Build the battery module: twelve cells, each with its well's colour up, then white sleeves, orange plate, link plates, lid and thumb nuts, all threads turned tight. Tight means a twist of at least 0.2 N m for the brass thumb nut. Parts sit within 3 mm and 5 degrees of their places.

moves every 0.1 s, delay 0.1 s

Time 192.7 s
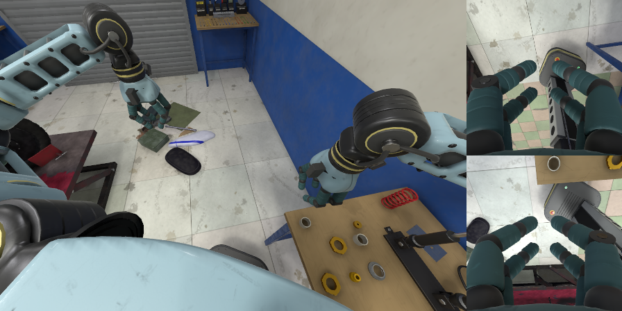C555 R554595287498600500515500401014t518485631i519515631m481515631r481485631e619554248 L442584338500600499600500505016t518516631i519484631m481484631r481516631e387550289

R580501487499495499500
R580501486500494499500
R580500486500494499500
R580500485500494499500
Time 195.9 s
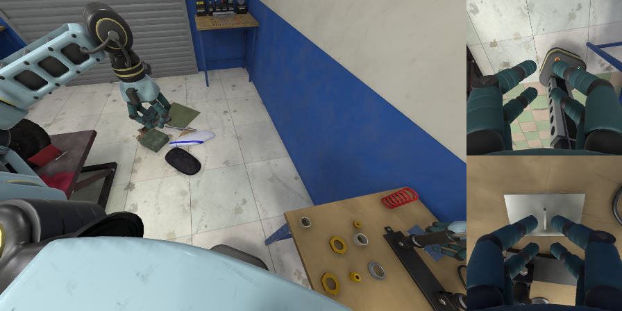C555 R673656268499600499542500409014t518485631i519515631m481515631r481485631e625568219 L442584339500600500600500505016t518516631i519484631m481484631r481516631e387550289

hold
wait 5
R498499500
hold
hold
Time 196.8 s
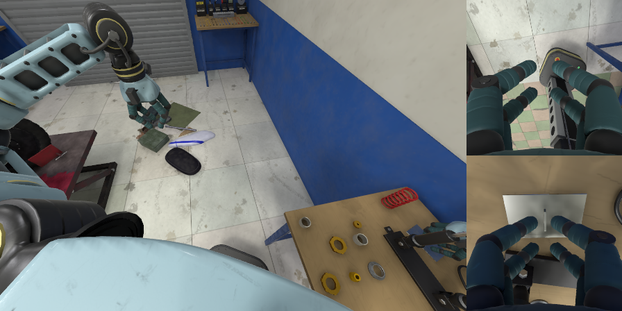C555 R673657269500600499542499409014t518485631i519515631m481515631r481485631e625568219 L442584339500600500600500505016t518516631i519484631m481484631r481516631e387550289

hold
R500505498501500500500
R501511498
R501515498501500499500
R500514498501500499500
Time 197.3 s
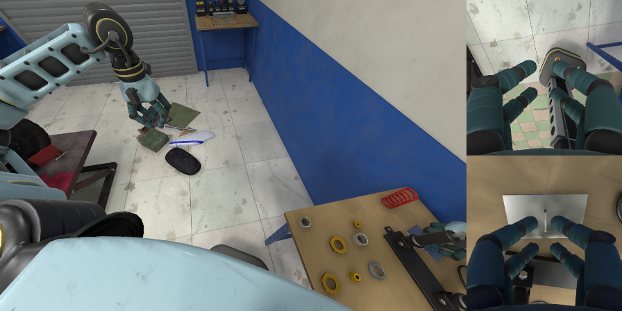C555 R673658269500600500542500409014t518485631i519515631m481515631r481485631e625569219 L442584339500600500600500505016t518516631i519484631m481484631r481516631e387550289

R500510499
hold
hold
hold
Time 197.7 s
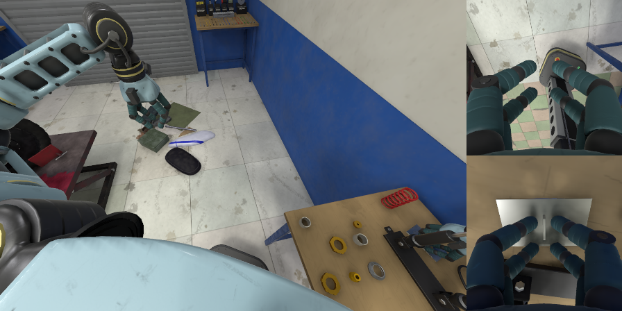C555 R673662268500600500542500409014t518485631i519515631m481515631r481486631e625570221 L442584339500600500600500505016t518516631i519484631m481484631r481516631e387550289

hold
R499501499r500499500
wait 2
Rt500505500i500495500m500495500r500505500
hold
Rt500506500i500495500
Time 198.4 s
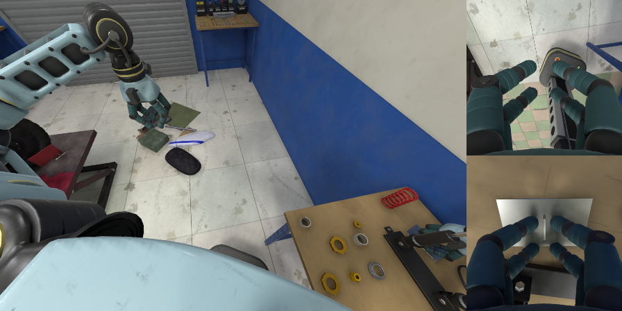C555 R673662268500600501542500409010t518487631i519513631m481513631r481487631e625570221 L442584339500600500600500505016t518516631i519484631m481484631r481516631e387550289

R500501499t500506500i500495500m500495500r500505500
Rt500506500i500495500m500495500r500505500
Ri500495500m500495500r500505500
Rt500502499i500497499m500499499r500501499
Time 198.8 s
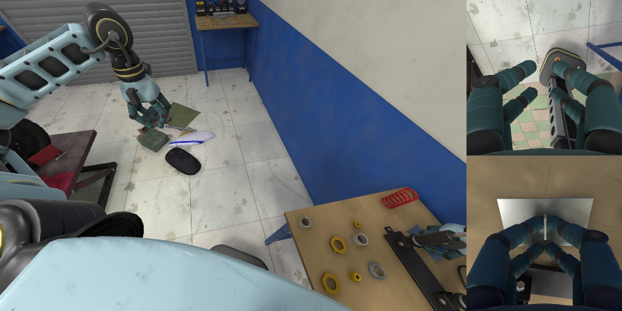C555 R673662268501600501542500409000t518493632i519509632m481507631r481493631e625570221 L442584339500600500600500505016t518516631i519484631m481484631r481516631e387550289

Rt500507496i500488494m500491495r500509495
Rt500514492i500479488m500482489r500518489
Rt500517490i500475485m500477486r500523486
R499498499
R499485499
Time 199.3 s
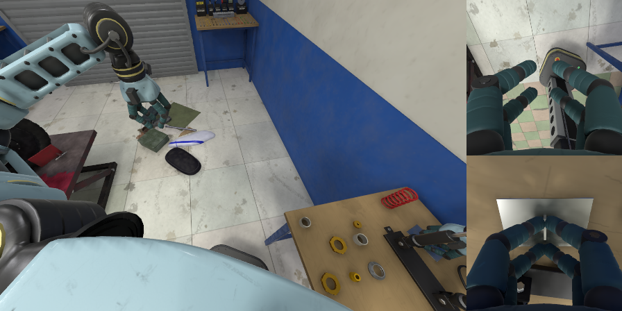C555 R673662268501600501542500409000t518494631i519508631m481505629r481495630e625570221 L442584339500600500600500505016t518516631i519484631m481484631r481516631e387550289

R499468499
R500448499
R499433499
R498425499
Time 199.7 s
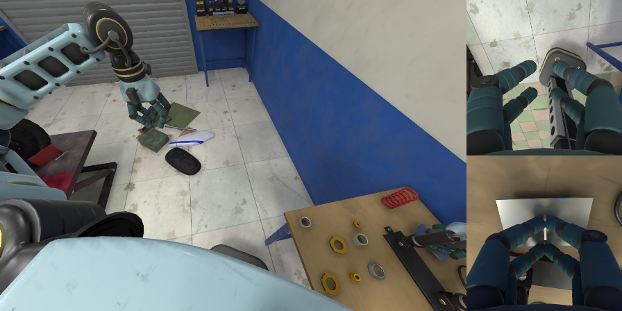C555 R673653268501600501542500409000t518495630i519508631m481505629r481495630e625565215 L442584338500600500600500505016t518516631i519484631m481484631r481516631e387550289

R497421500499499501500
R495421500499498501500
R492421501499497501500
R490422502500496501500
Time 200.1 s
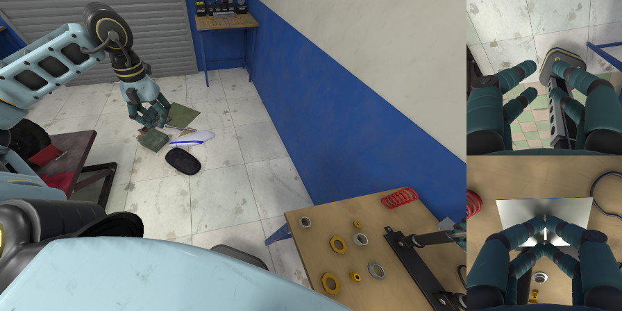C555 R672629269500600500543500410000t518495630i519508631m481505629r481495630e626558208 L442584339500600500600500505016t518516631i519484631m481484631r481516631e387550289

R487422503500496501500
R484422505500494500500
R479424507499492500500
R471428510499489500500
